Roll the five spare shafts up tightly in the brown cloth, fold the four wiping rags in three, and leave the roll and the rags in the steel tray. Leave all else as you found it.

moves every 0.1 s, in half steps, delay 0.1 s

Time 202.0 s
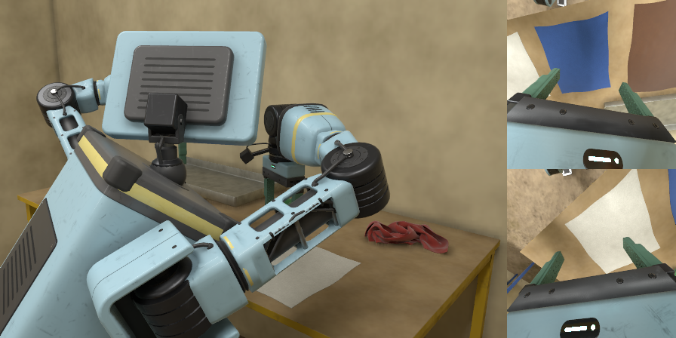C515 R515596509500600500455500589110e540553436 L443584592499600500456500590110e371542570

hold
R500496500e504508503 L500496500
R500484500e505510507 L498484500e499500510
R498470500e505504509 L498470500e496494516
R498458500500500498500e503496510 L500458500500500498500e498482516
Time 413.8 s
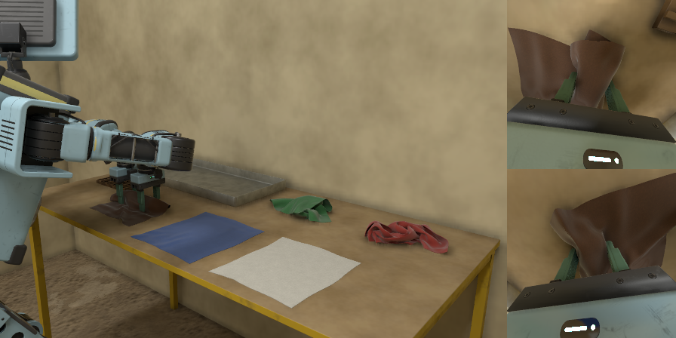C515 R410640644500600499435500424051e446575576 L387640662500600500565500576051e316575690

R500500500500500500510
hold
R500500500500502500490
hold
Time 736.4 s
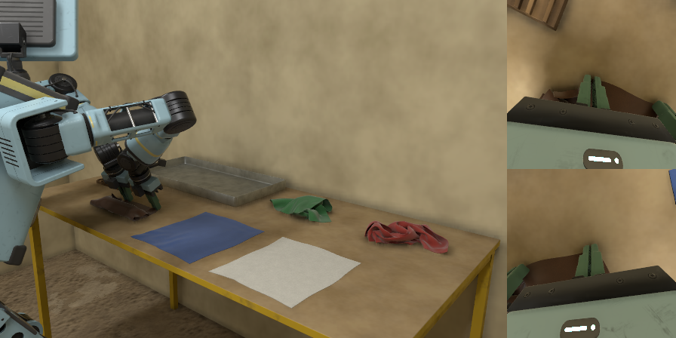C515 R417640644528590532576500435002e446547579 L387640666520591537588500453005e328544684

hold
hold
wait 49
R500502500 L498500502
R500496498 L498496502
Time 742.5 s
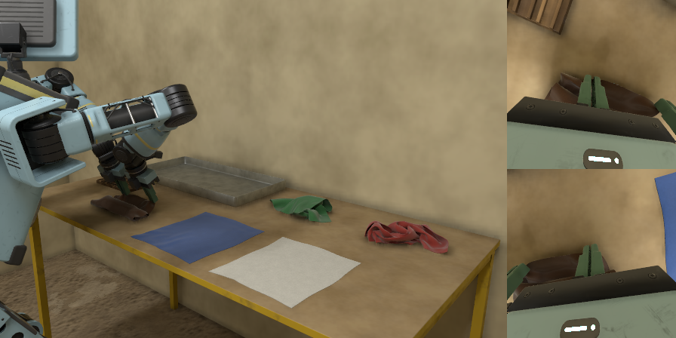C515 R415632642529590534576500435002e447543577 L385632664523590538585500448004e326539684

R488480488503500496500 L490482486502506498500
R488482486 L490484486502506498500e499480494
R488484484502500498500 L490486486502506498500e501482492
R486486484502500498500 L488488484504506499500e498486498
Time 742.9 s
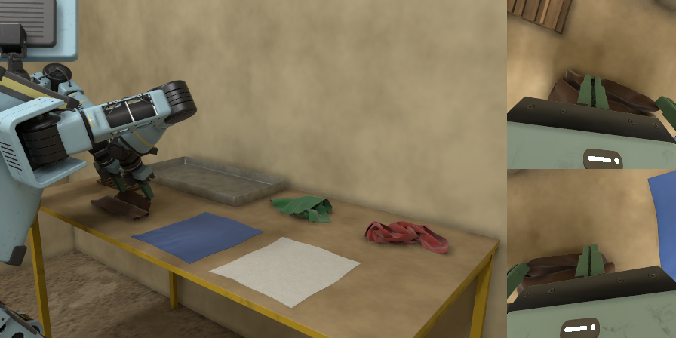C515 R412628639530589535576500435002e447540576 L383629661526589538583499444002e325535684

R486488484502500498500 L486488484504506499500
R485492482502500498500 L486492484502506498500
R485496480503500496500 L486496484502506498500
R483496481503500496500 L486496484502506498500
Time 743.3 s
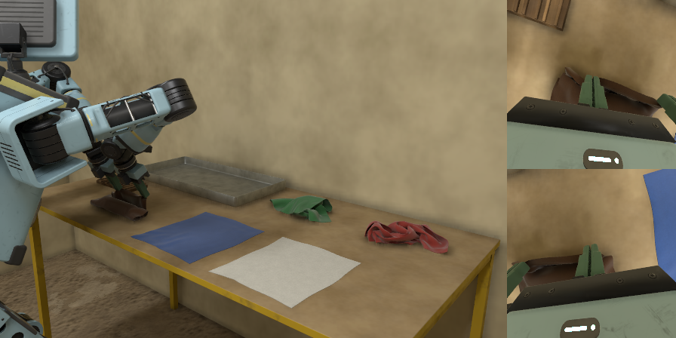C515 R409625635532587537576500435002e447538575 L380627658529587539580500440002e325533683

R483498481503500496500 L485500482502506498500
R483502481505500497500 L486502482505506497500
R485506480505500497500e494504511 L486504482505506497500
R485506482505500497500e492502513 L486504484505506497500
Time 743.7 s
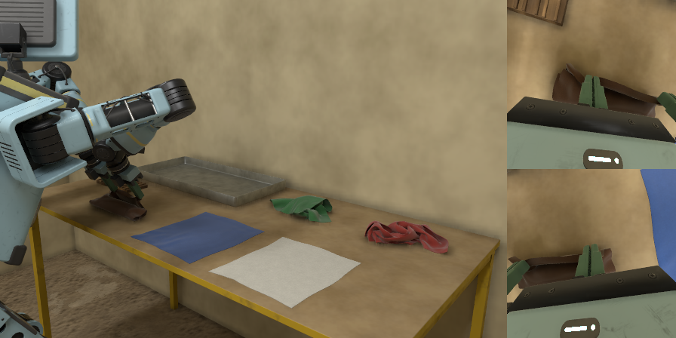C515 R406625631534585539576500435002e446539576 L377626654533585540578500437002e325533683

R484508484505500497500 L486506486505504497500
R484512484503500496500 L486508484505502497500
R488512486503500496500 L490508486505502497500
R490516486504500499500 L492510489
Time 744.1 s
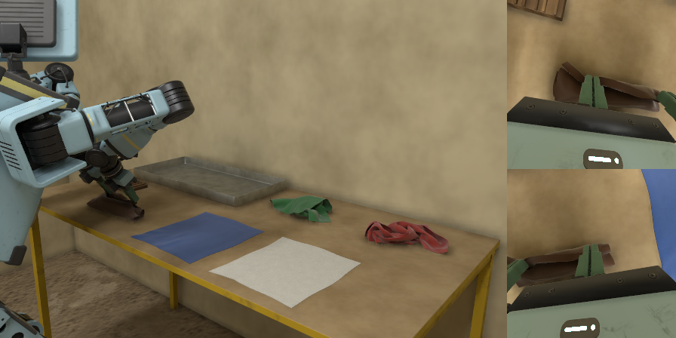C515 R403627627536583542576500435002e444541579 L374628651536583542576500435002e328534682

R491514491502500498500 L493508493502500498500
R495508495 L497506495
R498504498 L496506497
hold
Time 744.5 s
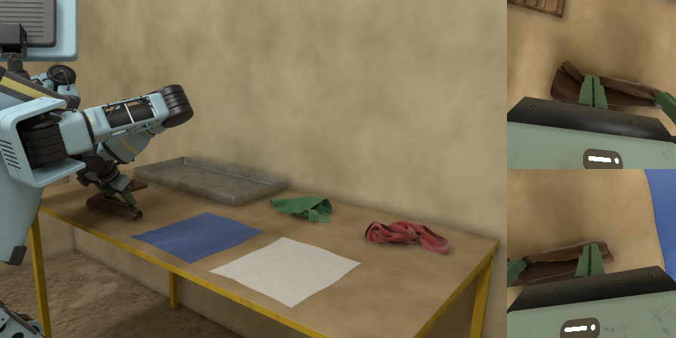C515 R401630626537582543576500435002e443543582 L374629649538582543576500435002e330536681

hold
hold
hold
hold
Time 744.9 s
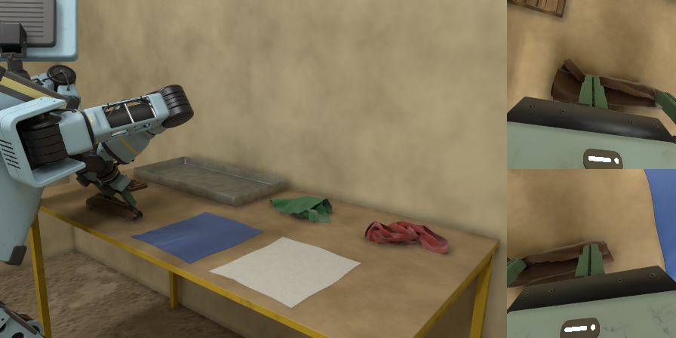C515 R401630625537582543576500435002e443544581 L373629649538582544576500435002e330536681

hold
hold
hold
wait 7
R500500500502500500504 L500504500500500500510
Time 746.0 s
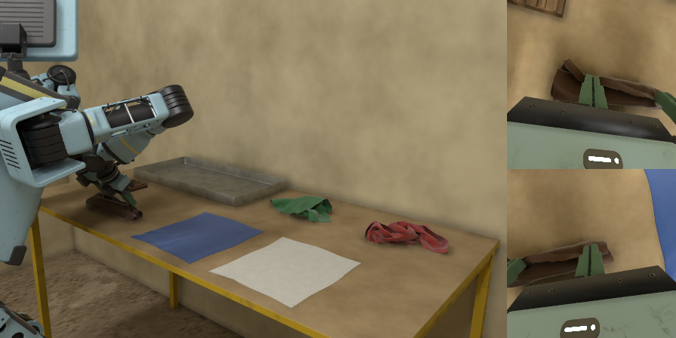C515 R401630625537582543576500435002e444544581 L373629649538582544576500435002e330536681

L500504500500500500505
R500500498500500500507 L500502500
L500498500498500500505
hold
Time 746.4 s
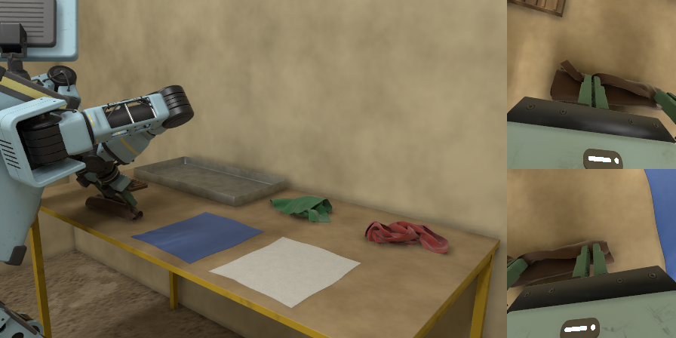C515 R401630625537582544576500435009e444544581 L373629649538582544576500435003e330537681

L500498502500500500497
hold
L500500500500500500503
hold
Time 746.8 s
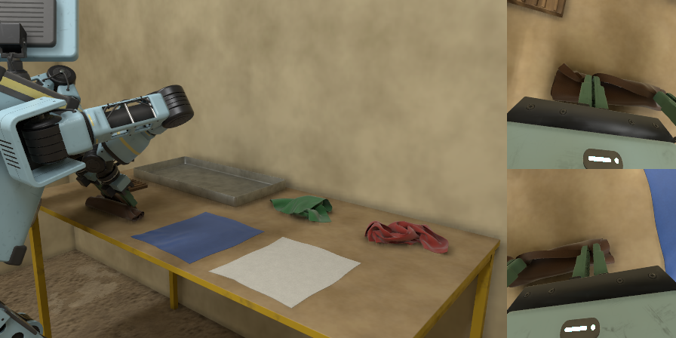C515 R401630625537582544576500435009e444544581 L373629650538582543576500435002e329536681

hold
L500500500500500500497
hold
L500500500500500500507
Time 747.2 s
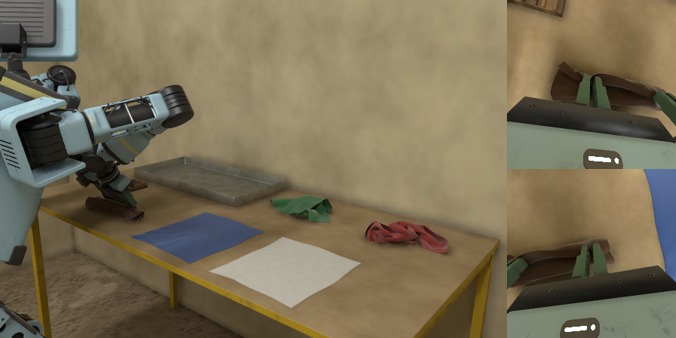C515 R401630625537582544576500435009e444544581 L373629649538582543576499435002e329537681

hold
hold
hold
hold
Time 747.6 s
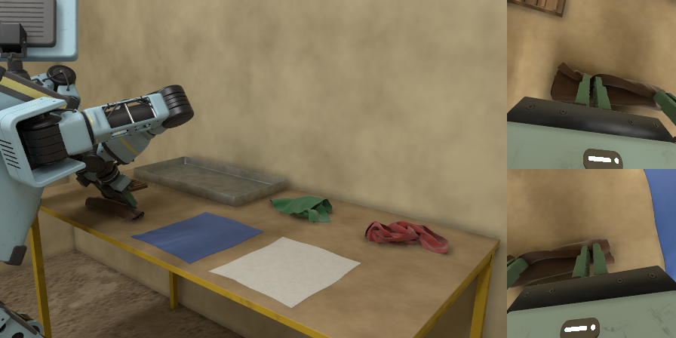C515 R401630625537582544576500435009e444544581 L373629649538582543576499435009e329536681

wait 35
R500500500500500500506 L500500500500500500506
hold
R502500498
L498500500
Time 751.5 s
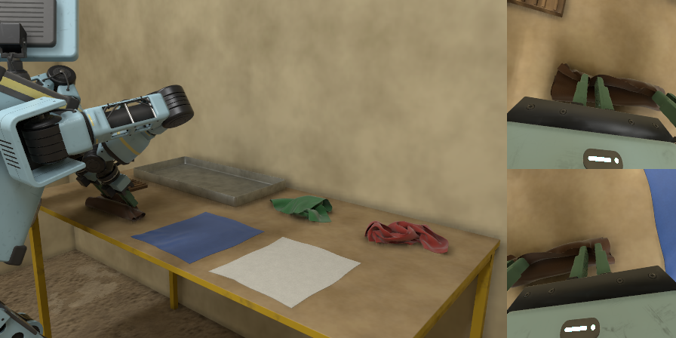C515 R401630625537582544576500435015e444544581 L373629649538582543576499435015e329537681

hold
hold
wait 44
R500500500500500500505 L500500500500500500505
hold
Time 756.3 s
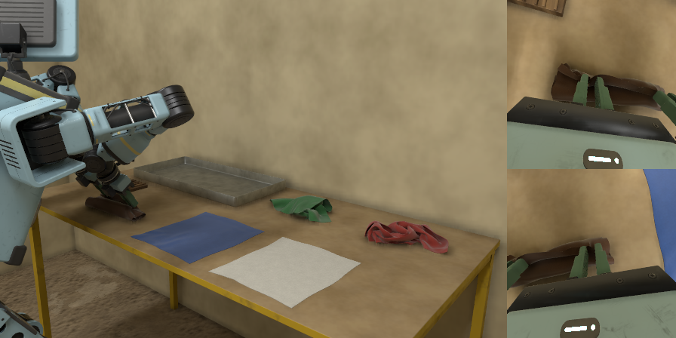C515 R402630625537582544576500435015e444544581 L373629649538582543576499435015e329537682

R500498500 L500498502
hold
R500500500500500500504 L500500500500500500504
R502500500 L500500500
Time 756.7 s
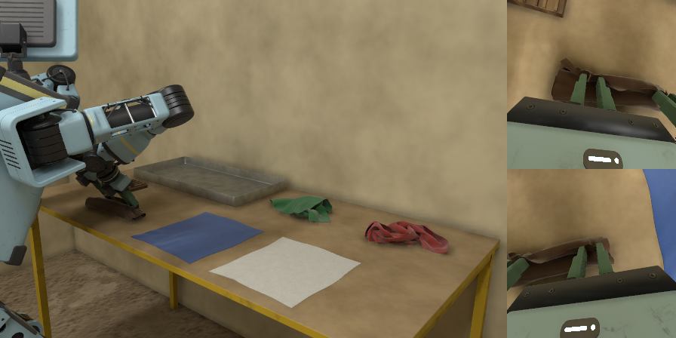C515 R402629625537582544576500435020e444543581 L373629650538582543576499435020e329536682

R504498501 L502498502
R506496503 L503494507
R505494505 L505494509
R505496505 L505496507
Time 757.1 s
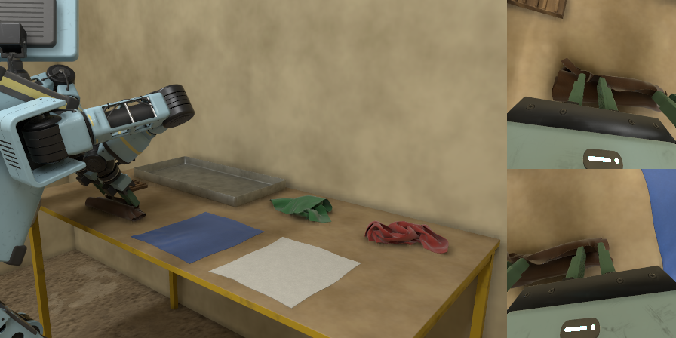C515 R402629625537582544576500435024e444543580 L373628650538582543576499435024e329536682

R503500505 L503500505
R502504500 L500502502
R498508498 L498506500
R497508495 L495506495
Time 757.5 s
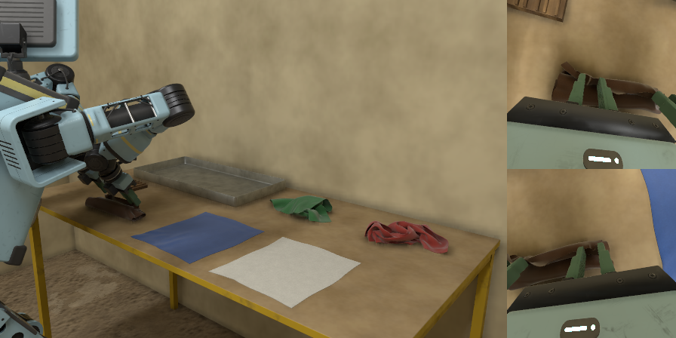C515 R403629626537582544576500435024e444543580 L374628651538582543576499435024e328535682

R493506493 L493504491
R492504489 L492502489
R490502488 L490502488
R490502488 L490502486
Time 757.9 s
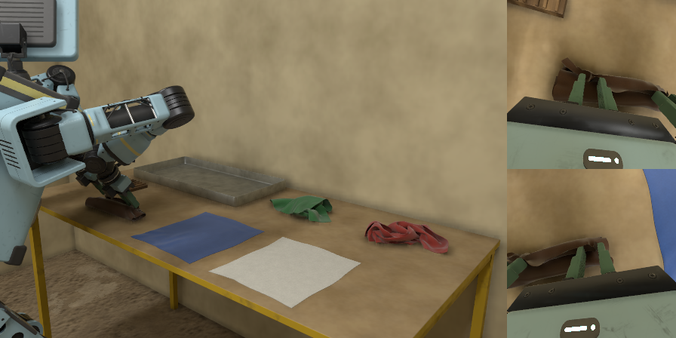C515 R402630625537582544576500435024e444544581 L373629650538582543576500435024e329537682

R490502488 L490502486
R490500488 L490500488500500502500
R491496491498500502500 L491498491
R495488493495500503500 L495492495495500505500
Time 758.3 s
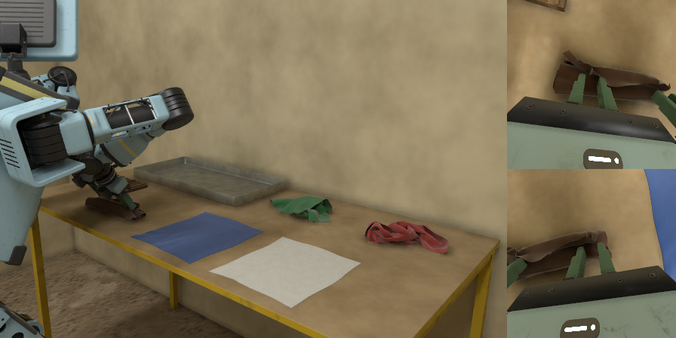C515 R400631622537582544576500435024e444545582 L370629647538582543576500435024e330537681

R498480498491500507500 L498484498491500507500
R498474500491502509500 L500476500491498509500e479468503
R500472500491502509500 L500476500489498508500e477468503
R500480500493502507500 L502484500491498505500
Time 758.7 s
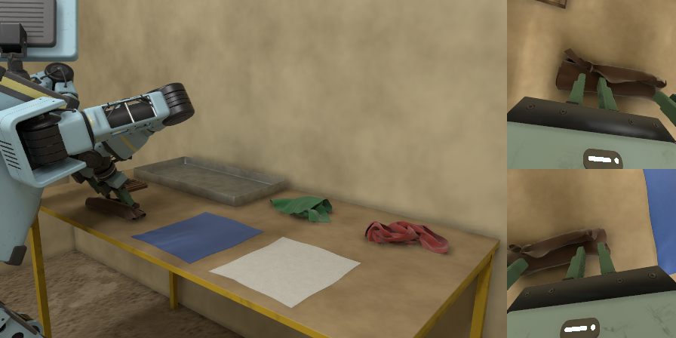C515 R399627621534586539575500434024e445541579 L369626646533586539576500435024e327533682

L502492500
hold
hold
R502498502499510506504 L502498502494490501504
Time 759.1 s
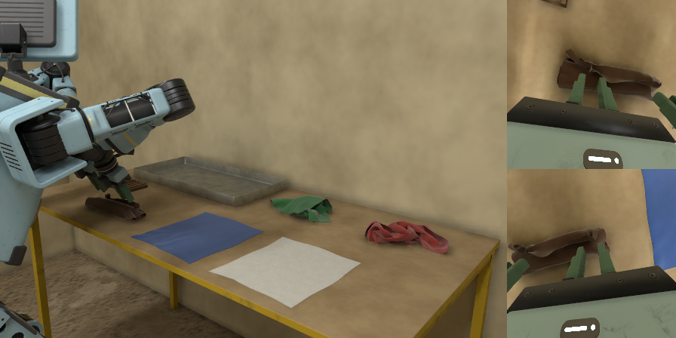C515 R399624621532588536575500434024e445539577 L370624646531588536577499436024e325531682

R503496505498520512509 L501496504488480502509
R505498507498528516500 L503498505484472500500
R505500507498530516504 L506500503484470500504
R505500507498532516500e505504495 L505502505484468500500
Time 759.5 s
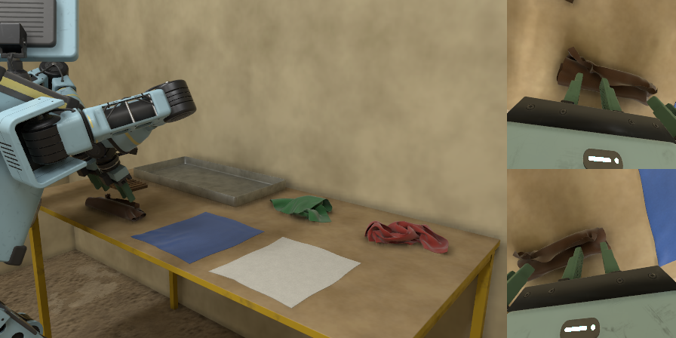C515 R399624622529590531566505425033e446540576 L370623647526591533584495446033e323532684

R503500508498532516505 L505500505484468500505
R503502508498532516500 L503500505484468500500
R503502507500532516504 L505500505484468500504
R505500507500532516500 L505502505484468500500
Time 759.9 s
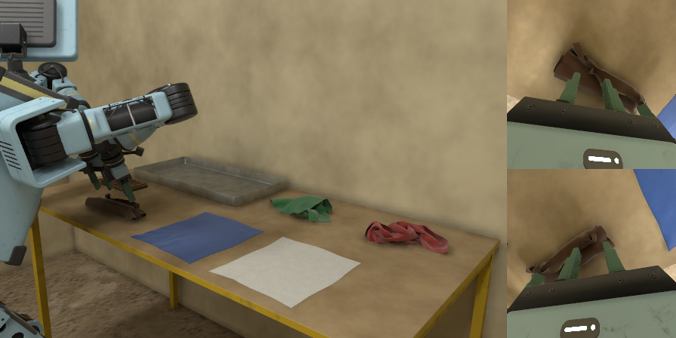C515 R400624624525594523545510411042e448541574 L371623648519594528594490469042e320534686

R503500508498532516505 L506502503484468498505
R503500508498532516500 L506500503484468498500
R503502508500532514504 L505500505486468500504
R503500508500532514500 L505500505486468500500e491508507
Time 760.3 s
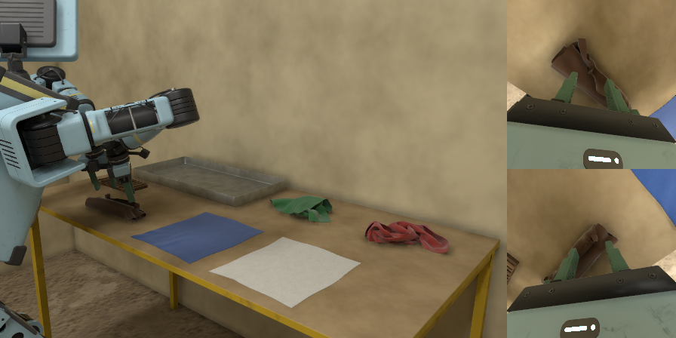C515 R401624625518597517521513403051e449544572 L372624648515597520599486494051e318537689

R501502506498532514505 L506500503486468500505
R499502506498532514500 L504502501486468500500
R495502505496532512504 L502504498488468502505
R495502505497534508500 L502502498492466503500
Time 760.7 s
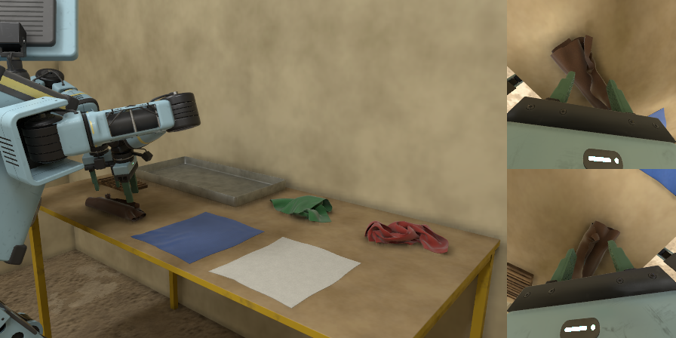C515 R401624627511599512495513401060e450547571 L373624649510599513597487519060e316540690

R493502503495534507505e494502511 L501502496492466503504e507502497
R493502503495534507500 L501502496492466503500
R493502503497534508505 L502502498492466503505
R493502505497534508500 L502502498492466503500
